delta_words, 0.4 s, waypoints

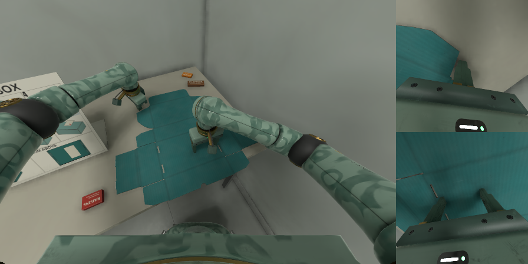R 28 473 267, -1 100 2, -93 0 -37, 80. L -299 474 492, -15 97 18, -74 -23 64, 0. Base. Head 0 54. Camera 488, 0 81 58, 100 0 0

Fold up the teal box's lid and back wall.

R down 11 near 1 tipnear 1 L right 5 down 1 near 5 tipaway 0 B500500500 E503498
